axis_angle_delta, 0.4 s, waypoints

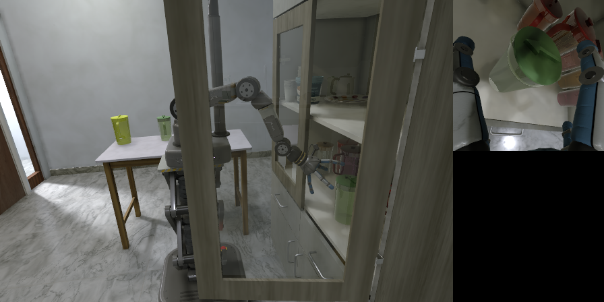R 217 562 193, 28 78 -57, 94 -34 -1, 126, tips 0 -83 118, 78 0 121, 0 83 118, -94 0 110. Camera 1089 66 661, -94 9 -34, 11 99 -5

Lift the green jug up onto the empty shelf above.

position: 1.6 6.6 -4.8; rotation: -0.33 0.00 -0.94 2.1; thumb: 0.0 0.0 0.0; index: 0.1 0.0 0.0; middle: 0.0 0.0 0.0; ring: 0.0 0.0 0.0
